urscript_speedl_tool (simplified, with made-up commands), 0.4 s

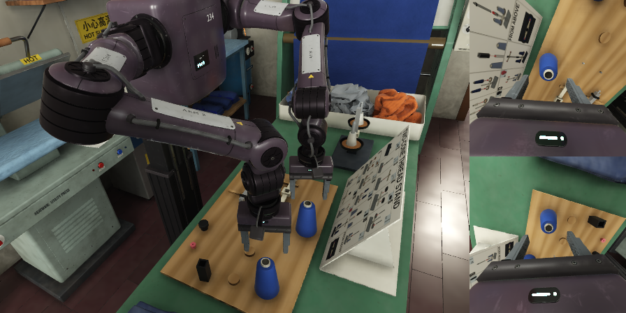R 20 570 451, 0 100 0, -99 0 13, 78. L 158 597 644, 0 100 0, -99 0 13, 78. Base. Camera 756, -5 57 82, 100 9 0

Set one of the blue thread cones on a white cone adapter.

right: speedl(in_tool([0.004, 0.009, 0.174, 0.01, 0.02, 0.02]), a=5)
right: rq_move(74)
left: speedl(in_tool([0.012, 0.004, 0.100, 0.00, 0.00, 0.00]), a=5)
left: rq_move(75)
set_base([0.000, 0.000, 0.000])
